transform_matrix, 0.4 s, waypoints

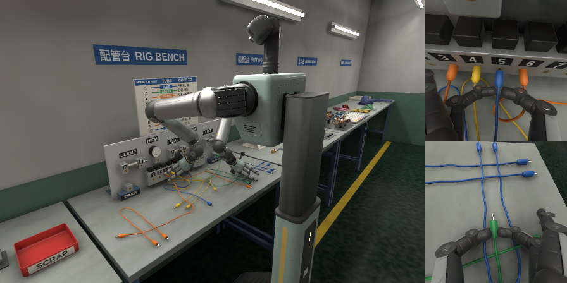R 326 -224 7, -13 -66 -74, -99 5 13, 7, tips 0 -16 129, 23 78 145, 0 9 132, -23 95 136. L 582 93 50, 66 2 -75, 0 -100 -2, 6, tips 0 17 129, 23 -103 129, 0 -7 131, -23 -103 129. Base. Camera -453 863 637, 67 -68 -29, -72 -70 -2
right matrix: 0.052 -0.990 -0.133 0.326 -0.746 0.050 -0.664 -0.224 0.664 0.133 -0.736 0.007; gripper: 0.007; thumb: 0.000 -0.016 0.129; index: 0.023 0.078 0.145; middle: 0.000 0.009 0.132; ring: -0.023 0.095 0.136
left matrix: 0.752 0.002 0.660 0.582 -0.013 -1.000 0.017 0.093 0.660 -0.021 -0.751 0.050; gripper: 0.006; thumb: 0.000 0.017 0.129; index: 0.023 -0.103 0.129; middle: 0.000 -0.007 0.131; ring: -0.023 -0.103 0.129
base: 0.000 0.000 0.000

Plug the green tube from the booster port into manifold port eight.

right matrix: 0.050 -0.990 -0.130 0.324 -0.746 0.049 -0.664 -0.224 0.664 0.130 -0.737 0.003; gripper: 0.000; thumb: 0.000 0.002 0.118; middle: 0.000 -0.018 0.110; ring: -0.023 0.089 0.140
left matrix: 0.752 0.002 0.660 0.582 -0.013 -1.000 0.017 0.093 0.659 -0.022 -0.751 0.049; gripper: 0.000; thumb: 0.000 0.011 0.127; index: 0.023 -0.101 0.130; middle: 0.000 0.002 0.127; ring: -0.023 -0.101 0.131
